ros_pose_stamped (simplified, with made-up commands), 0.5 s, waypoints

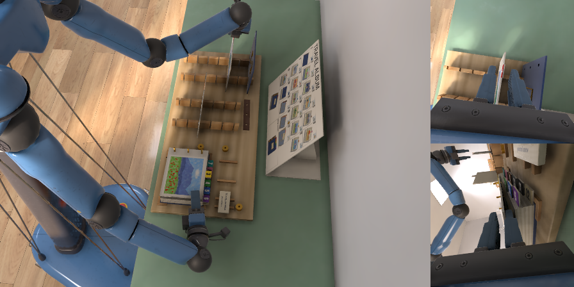R 457 -98 65, -12 99 -10, 0 -10 -100, 14. L 573 538 201, -6 55 -83, 99 -6 -11, 24. Base. Camera 545 -805 1399, -2 57 -82, 100 4 0
right_pose: {position: {x: 0.4575, y: -0.0983, z: 0.0646}, orientation: {x: -0.740, y: -0.038, z: 0.045, w: 0.670}}
right_gripper: {position: 0.0139}
left_pose: {position: {x: 0.5726, y: 0.5381, z: 0.2012}, orientation: {x: -0.708, y: -0.645, z: -0.167, w: 0.234}}
left_gripper: {position: 0.0241}
base: {forward: 0.0000, left: 0.0000, turn_left: 0.000}

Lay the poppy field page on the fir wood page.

right_pose: {position: {x: 0.4570, y: -0.1081, z: 0.0648}, orientation: {x: -0.740, y: -0.038, z: 0.045, w: 0.670}}
base: {forward: 0.0001, left: 0.0000, turn_left: 0.000}
